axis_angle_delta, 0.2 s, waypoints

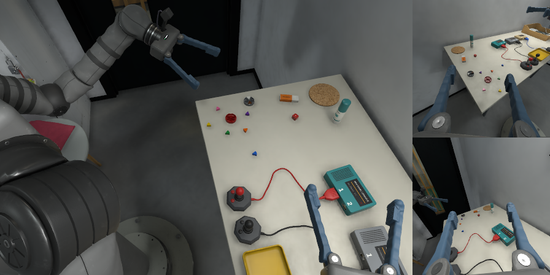R 321 -556 254, 94 34 -7, 34 -94 -1, 124. L 565 -96 154, 12 -91 -39, -99 -10 -8, 124. Camera 57 -454 727, 44 33 -84, 53 -84 -5

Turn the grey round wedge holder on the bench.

right position: 0.0 0.0 0.0
left position: 3.3 -5.4 -3.1; rotation: 0.82 0.56 0.12 4.3
